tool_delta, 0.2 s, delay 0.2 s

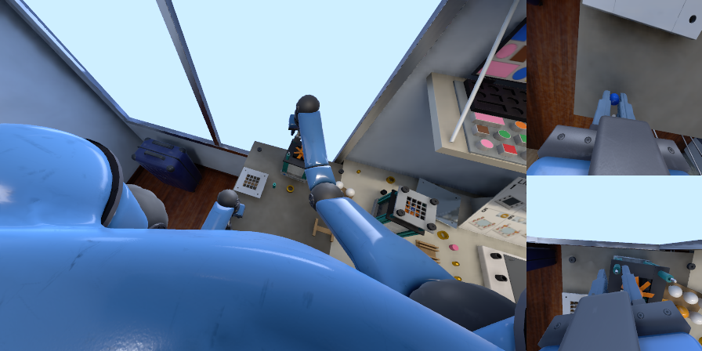R 157 648 552, 2 95 30, 100 1 -8, 29. L -130 842 212, 0 100 1, 96 0 -26, 17. Base. Camera 871, 0 89 45, 100 0 0

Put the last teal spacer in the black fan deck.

R455436505502507494503 L532499449500499503483 B500500500
